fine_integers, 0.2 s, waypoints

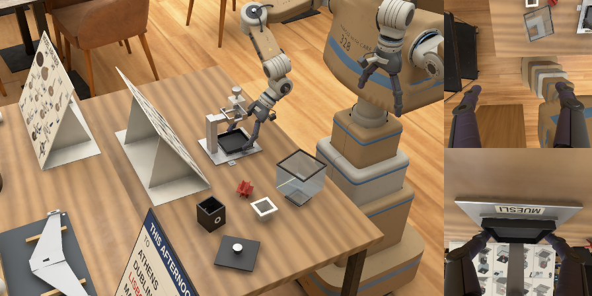R 469 -121 30, 69 1 -72, -1 100 0, 94, tips 0 -55 146, 0 55 147. L 275 304 385, 0 0 -100, 0 -100 0, 126, tips 0 75 146, 0 -74 147. Base. Camera 1161 1190 1171, -34 -70 -63, -90 44 -1
46917,-12123,2991,-116,23792,105,9378,0,-5549,14625,0,5489,14694,27467,30419,38519,31387,32,-39,12610,0,7457,14601,0,-7404,14655,0,0,0

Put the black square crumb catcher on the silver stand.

46817,-12162,3187,-135,23788,92,9401,0,-5761,14627,0,5692,14694,27482,30421,38518,31382,31,-40,12610,0,7457,14601,0,-7404,14655,-1,8,0
